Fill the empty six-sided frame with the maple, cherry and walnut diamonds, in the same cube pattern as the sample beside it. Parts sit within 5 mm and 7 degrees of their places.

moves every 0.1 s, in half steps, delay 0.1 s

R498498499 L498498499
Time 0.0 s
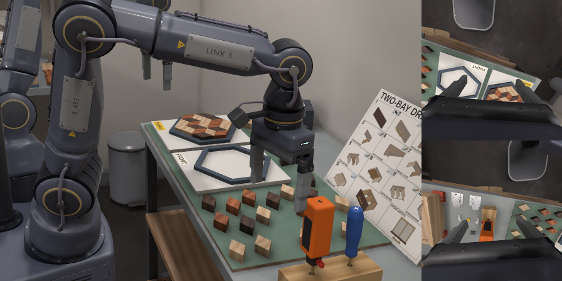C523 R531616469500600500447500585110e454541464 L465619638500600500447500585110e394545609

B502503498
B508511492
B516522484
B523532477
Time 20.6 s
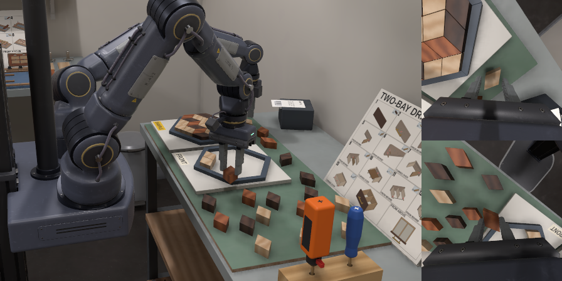C523 R516659584500600500418500557033e483550533 L536669708500600500552500586046e465587684

R491498591502540499500
R491500591502538500500
R491500591500538500500
R490500586500540500500
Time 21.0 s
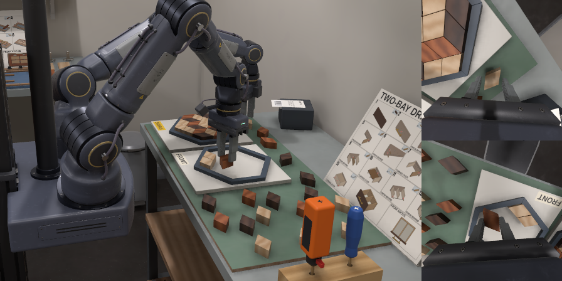C523 R514659604500600500438500579033e486553548 L536669708500600500552500586046e465586684

R492502572502538500500
R495506552502532499500
R495510534500526498500
R496508515500516500500
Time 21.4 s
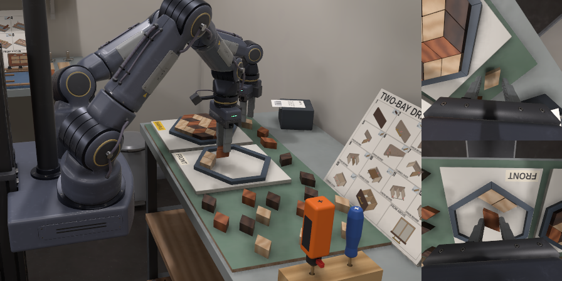C523 R513660621500600500462500593033e486556562 L536669709500600500552500586046e465586684

hold
R499498498
hold
hold
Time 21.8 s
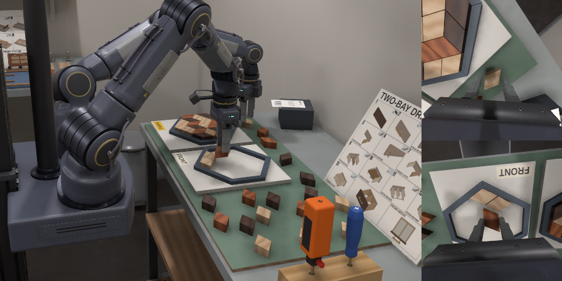C523 R513661623500600500469500595033e486557565 L536669709500600500552500586046e465586684

hold
R499498496
hold
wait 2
R497510497
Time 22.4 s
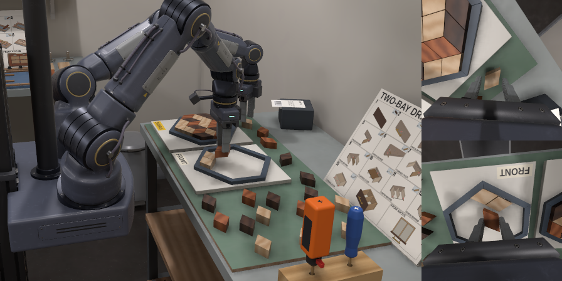C523 R513661623500600500469500595033e486557564 L536669709500600500552500586046e465586684

R497522497
R499526498
R499520498
R494512499
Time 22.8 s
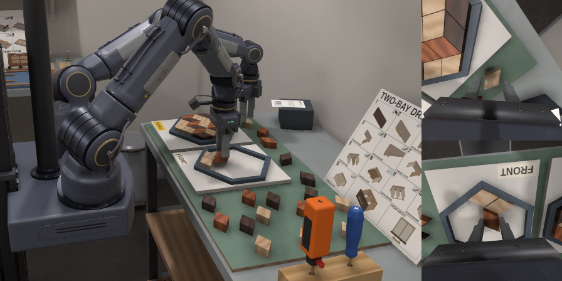C523 R513665623500600500469500595033e487558566 L536669709500600500552500586046e465586684

R492504500
R494500500
hold
hold
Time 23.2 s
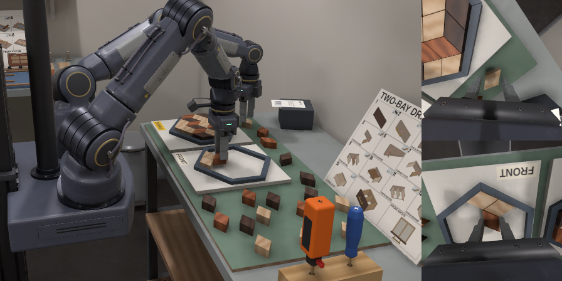C523 R512667623500600500469500595033e487559567 L536669709500600500552500586046e465586684

R499498498502500500513
hold
hold
hold
hold
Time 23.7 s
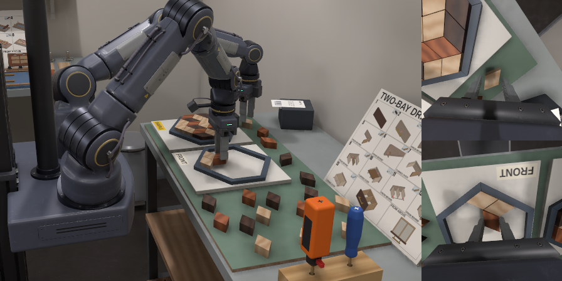C523 R512667623500600500469499595033e488559566 L536669709500600500552500586046e465586684

hold
R499496496500502498500
R499486487500508498500
R503476472500514500500
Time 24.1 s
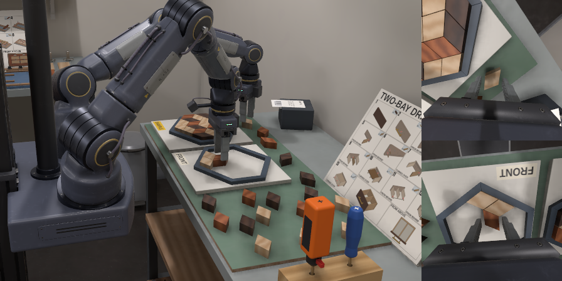C523 R512666623500600501470500595046e487558566 L536669709500600500552500586046e465586684

R511480443500520500500
R516490413500526500500
R518496399500528500500
R519498395500528500500
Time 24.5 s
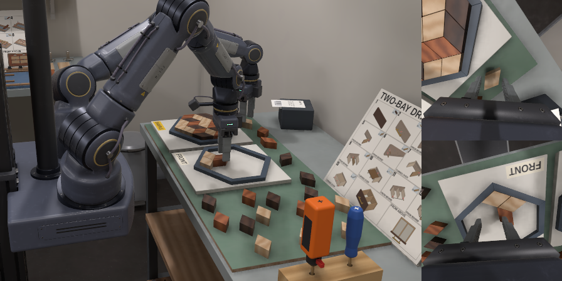C523 R514663611500600501484500599046e485554558 L536669709500600500552500586046e465587684

R519498393500528500500e494486434
R519498395500526500500
R519498395498526500500
R519500395498528500500
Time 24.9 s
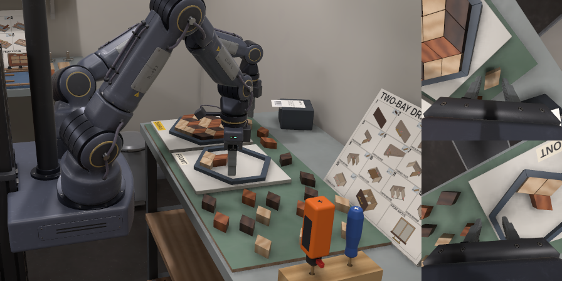C523 R518663589501600501505499600046e483550544 L536669708500600500552500586046e465587684

R519500393500528502500
R519500395500526502500
R519498395500528500500
R518498397498528500500
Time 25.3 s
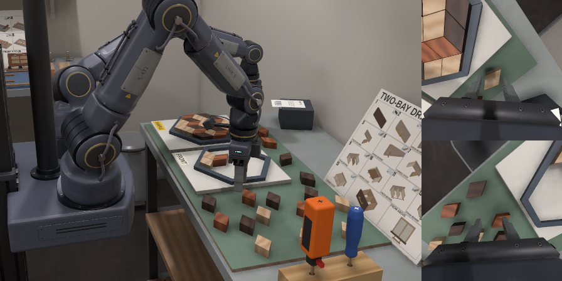C523 R523663566500600500526500597046e479548532 L536669708500600500552500586046e465587684

R519498395498526500500
R519500395500526500500
R518500397500528500500
R518500397498528500500
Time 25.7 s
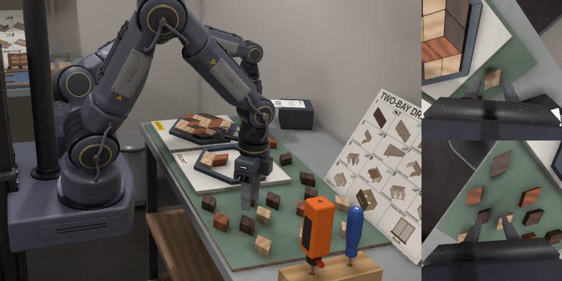C523 R527663543500600500545500589046e476547524 L536669708500600500552500586046e465587684

R518504406498526500500
R515512417500526500500
R509526440500524500500
R506536460498520500500
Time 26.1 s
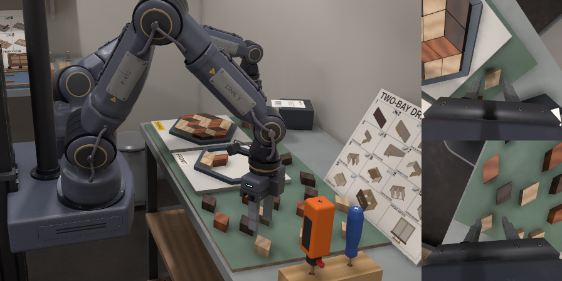C523 R531664522500600500563500578046e477549518 L536669708500600500552500586046e465587684

R503524482
hold
R498498500500500498500 L498498500
hold
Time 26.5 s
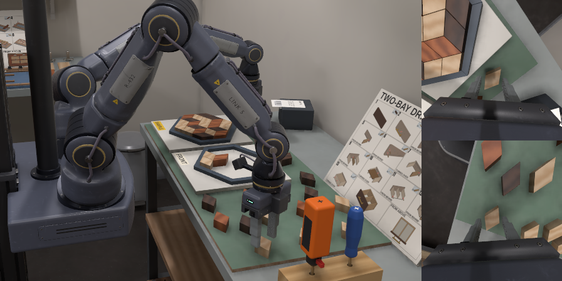C523 R533669517500600500569501572046e481552518 L536669708500600500552500586046e465587684

hold
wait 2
R498498501
R497498503
hold
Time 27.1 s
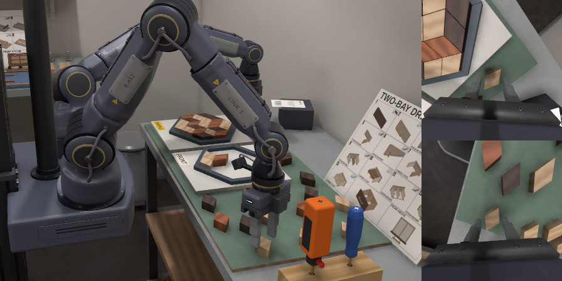C523 R532669517500600500569500572046e481551518 L536669708500600500552500586046e465587684

hold
hold
R500506500500500500494
R500514500
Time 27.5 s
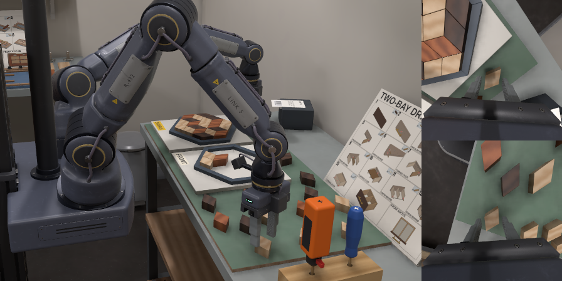C523 R532669517500600500569500572046e480551518 L536669708500600500552500586046e465587684

R498510500500500500494
R498502500
hold
R498500500500500500494
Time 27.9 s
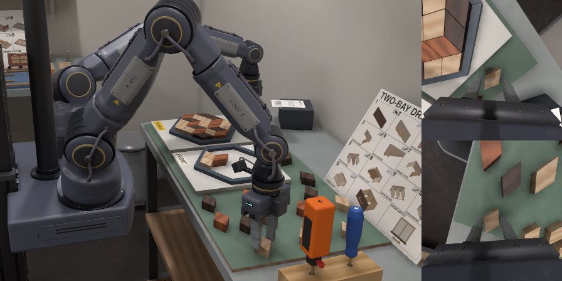C523 R533671517500600500569500572040e482552518 L536669708500600500552500586046e465587684

hold
hold
hold
hold
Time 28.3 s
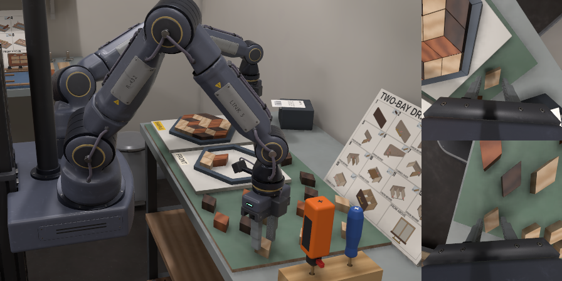C523 R533672517500600500569500572036e482553518 L536669708500600500552500586046e465587684

R498498500500500500494
hold
R498498500500500500494
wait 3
R497472503
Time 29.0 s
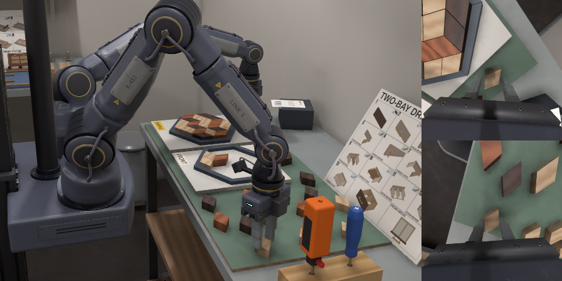C523 R533672517500600500569500572033e482553518 L536669708500600500552500586046e465587684

R496446509
R489438534
R484448564
R478468587
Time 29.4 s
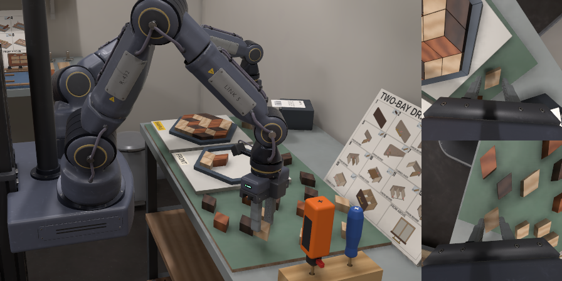C523 R531661522500600500569500572033e476548519 L536669708500600500552500586046e465587684

R474490601
R471498604500498500500
R471500606
R473500605
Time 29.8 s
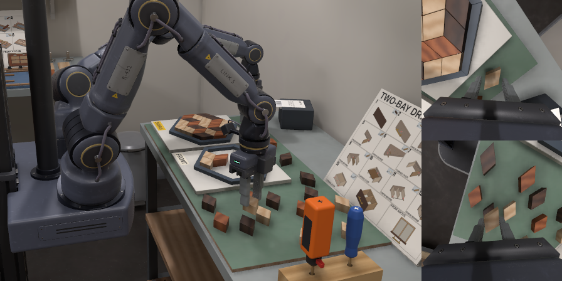C523 R526659544500600499569501572033e473545524 L536669708500600500552500586046e465587684

R473500607502498500500
R474498603
R472498600e514504541
R474498603
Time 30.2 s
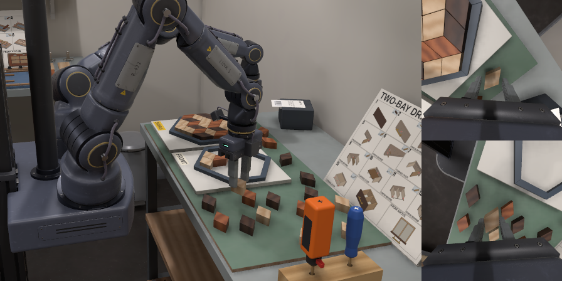C523 R520659567500600499568501573033e474545534 L536669708500600500552500586046e465587684

R473498605
R471498604502498499500
R472500602
R476502595500498500500
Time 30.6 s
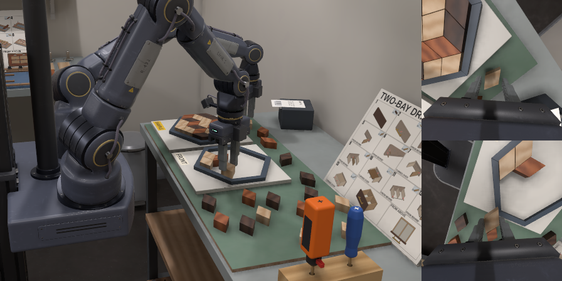C523 R514659591500600500568500573033e477546545 L536669708500600500552500586046e465587684

R479504581
R484506562
R488508538
R494506517
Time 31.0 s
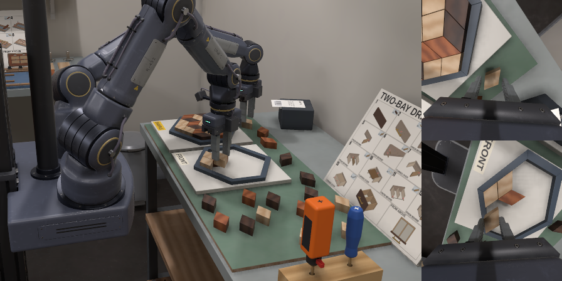C523 R511660607500600499567500574033e478549558 L536669709500600500552500586046e465587684

hold
hold
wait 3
R499500496
hold
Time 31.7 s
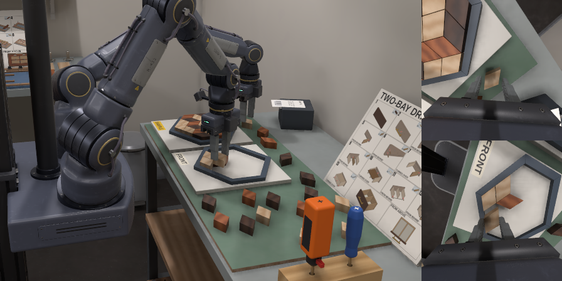C523 R510661608500600500567500574033e478550559 L536669709500600500552500586046e465587684

hold
R499498498
hold
R499500498
R496512499502498500500
R496522499
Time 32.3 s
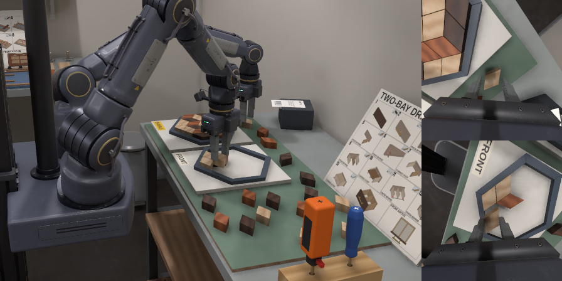C523 R510661608500600500567500574033e478550559 L536669708500600500552500586046e465587684

R498524500
R498520500
R492512500
R487504501
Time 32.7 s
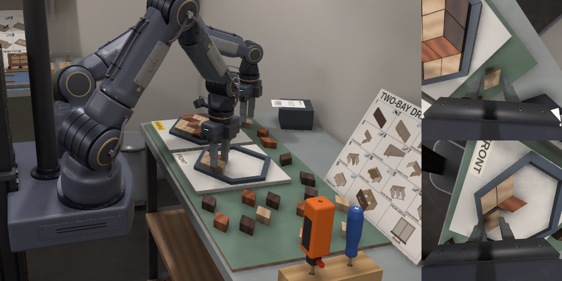C523 R510666608500600500567500574033e480551562 L536669709500600500552500586046e465587684

hold
R496498499
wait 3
R499498498500500500513
hold
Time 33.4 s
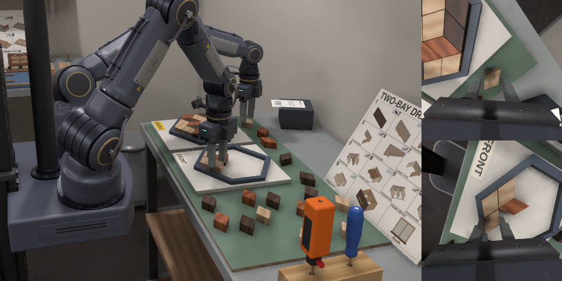C523 R509667609500600501567499574033e479551562 L536669709500600500552500586046e465587684

hold
hold
R499498498
R497486489
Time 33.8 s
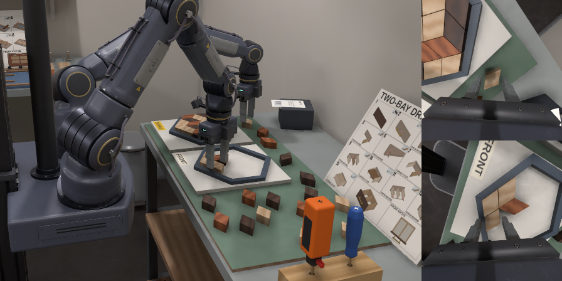C523 R508667609500600501567500574046e479551562 L536669708500600500552500586046e465587684

R496474474
R493478447500498500500
R489490423
R486498410
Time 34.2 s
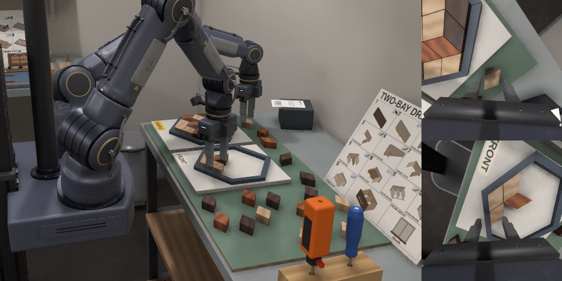C523 R508663603500600501566500575046e477548556 L536669709500600500552500586046e465587684

R485498405
R487498406500498500500
R489500408
R489506415
